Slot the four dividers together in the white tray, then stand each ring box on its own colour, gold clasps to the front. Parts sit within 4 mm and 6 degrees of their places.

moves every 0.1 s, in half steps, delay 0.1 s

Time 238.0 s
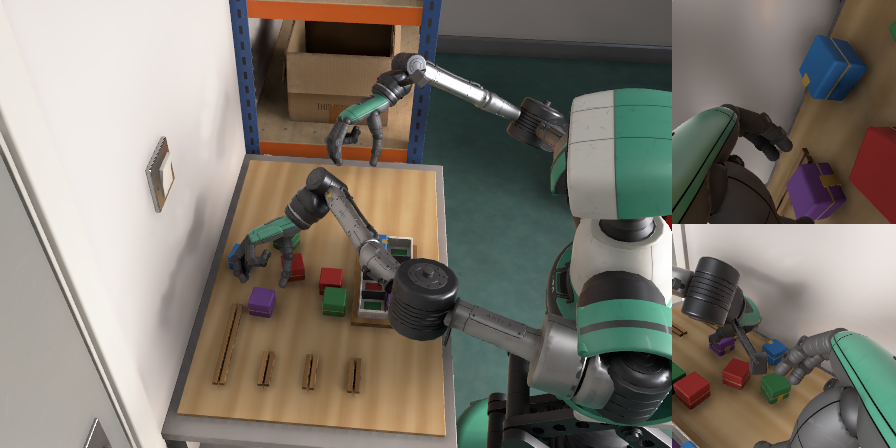C544 R511706509494585448405479477060t515509624i524584625m507584625r490540566l479539559e611709546 L467739456490582444598500482061t515491624i524415626m506416625r490460566l479461559e533687403

L499514491t500498500i500501500m500503500
L498530482t500495500i500503500m500505500e491528482
L495536477497502499500m500505500e491538477
L495528480t500496500i500503500m500505500e493534481
L497518488t500496500i500504500m500505500
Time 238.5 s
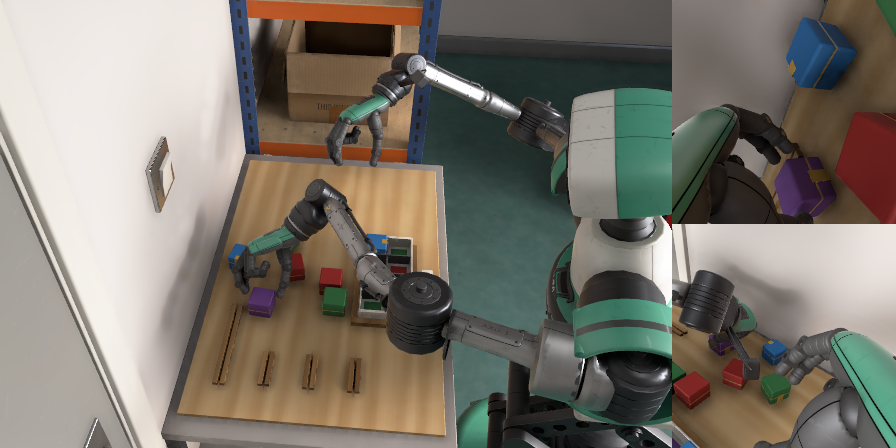C544 R511706509494585448405479477060t515509624i524584625m507584625r490540566l479539559e612709546 L466744453489581443598500481053t515487625i524418626m506420626r490460566l479461559e532691400

Lt500496500i500504500m500505500
Lt500496500i500505500m500505500
L503498501t500496500i500506500m500505500
Lt500500499i500506500m500501500
Lt500501500i500507500
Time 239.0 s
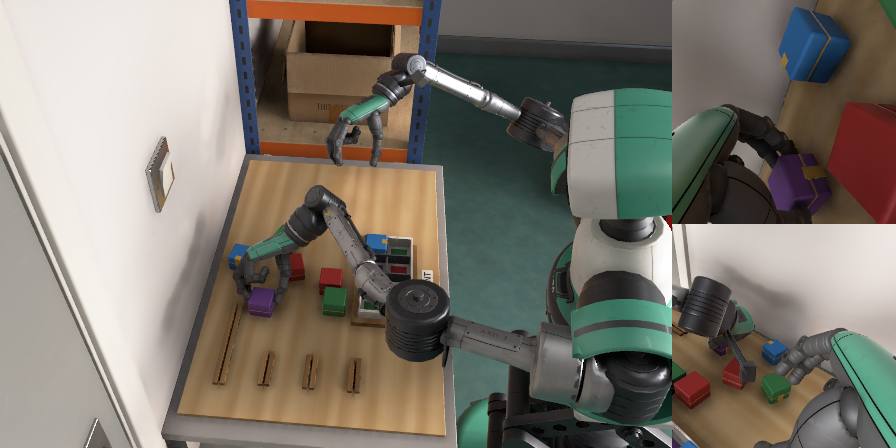C544 R512706509494585448405479477060t515509624i524584625m507584625r490540566l479539559e611709546 L466746452489581443598500481042t515483625i524425626m506427626r490460566l479461559e531693398

Li500504500
L500496500t500494500i500503499m500504499
L500482500t501488499i500503499m500505499r500499498l500500498
R502498499499500498500 L502464499t501485497i499505498m500506498r500500497l501500497
R498498497494508494500 L504434500507500500500t501487498
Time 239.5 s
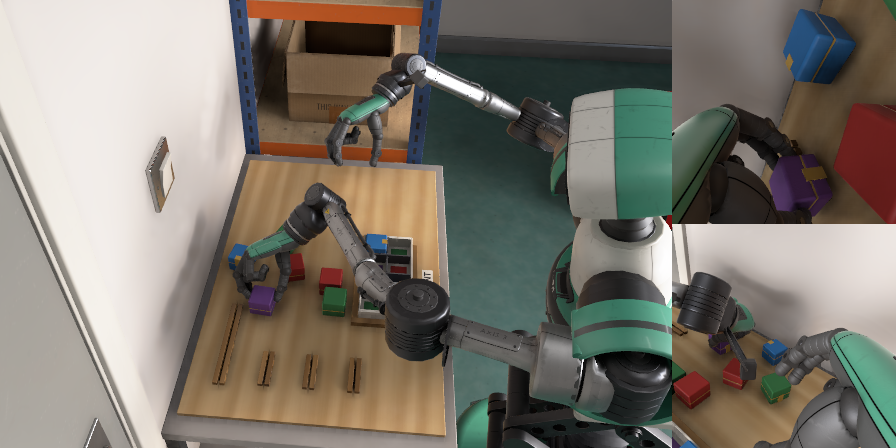C544 R511706509494585448405479477060t515509624i524584625m507584625r490540566l479539559e611709546 L466744452489581443598500481040t515483625i524428626m506428625r490460565l478461558e531693398

R492500491487522487500 L509412504516500500500t501487498i499507499m500507498r500500497l501499497
R483502480474542473500 L521416508542502496500r500500497
R478506471463556462500 L537436515569504493500l500500498e472492397
R472506466454564451500 L544450515585506493500r500500497l500500498e478516375
R471504464451564443500 L547458516591506491500e489538375
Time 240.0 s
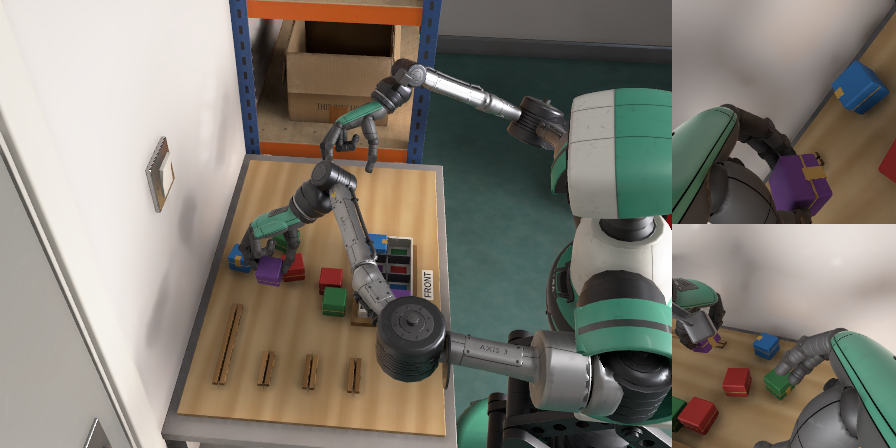C544 R508706504493574433401500510060t515509624i524584625m507584625r490540566l479539559e612708546 L471726456490596475598505480040t515483624i524428626m507428625r491460561l479460555e527687385

R470506462450560437500 L548462517594506492500r500499497l500499498e501556380
R471508464449554433500 L549466519594506492500e512570389
R468508463447548429500 L550468521594506492500e524578401
R470506462448542426500 L550470521595506494500r499499499l500499498e537584414
R470506462450536425500 L549472522595506494500e545590432
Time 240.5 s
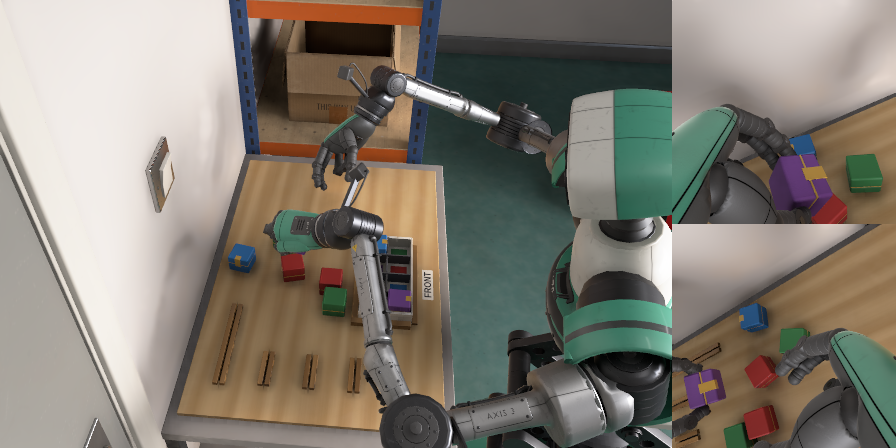C544 R500707494490543410434564539060t515509624i524584625m507584625r490540566l479539559e599709543 L483716464495584553597516484040t515483624i524428626m507428625r491459558l479459552e528701356

R474506465453528428500 L547476523587508493500
R482508474464518445500 L537484518567506494500r500499499
R488504484476510465500 L522490512543504497500
R494502494488504484500 L511496507522502498500
hold
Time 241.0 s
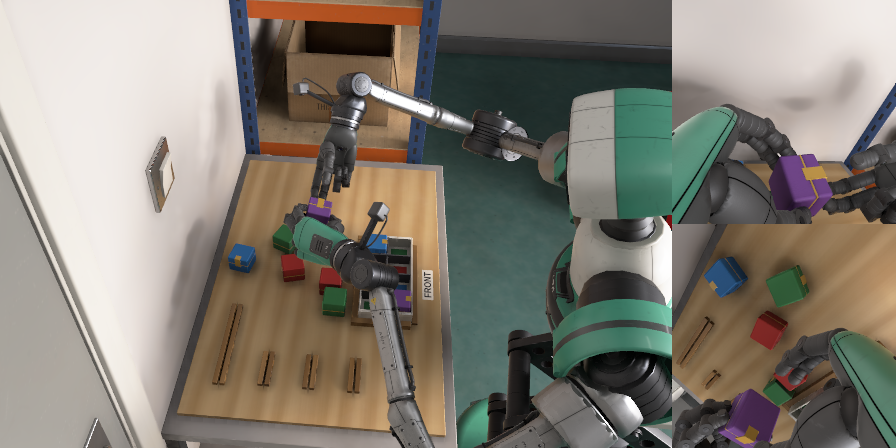C544 R495708486487519403481596522060t515509624i524584625m507584625r490540566l479539559e584709535 L492709470500542591597521490040t515483624i524428626m507428625r490458556l478458551e538721346

R502498499500500500500 L503500501503500501500
hold
hold
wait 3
L500502500
hold
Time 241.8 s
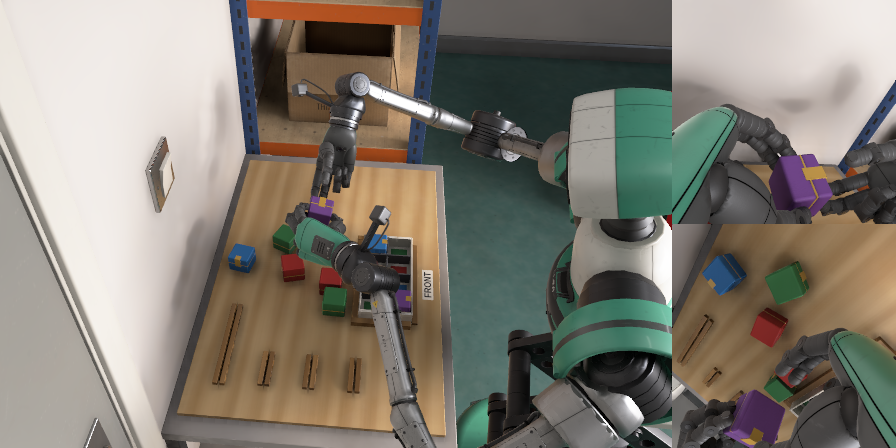C544 R495707486488519403481596521060t515509624i524584625m507584625r490540566l479539559e584709534 L492709470500540592597521491040t515483624i524428626m507428625r490458556l478458551e539723346

hold
hold
R503500482504504500500t500505500i500495500m500495500
R504502465507506500500
R502504457t500505500i500495500m500495500
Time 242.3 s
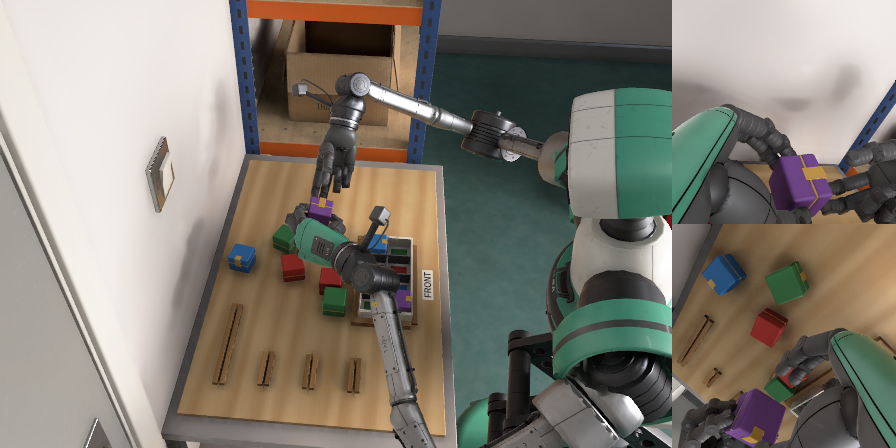C544 R495708485487520403482596522059t515510624i524583625m507583625r490540566l479539559e584709535 L492710470500540592597521491040t515483624i524428626m507428625r490458556l478458551e539723346

R497504464t500504500i500495500m500495500
R498504478t500504500i500495500m500495500
Rt500504500i500495500m500495500
Rt500504500i500495500m500495500 L501498502
R500498500t500504500i500495500m500495500
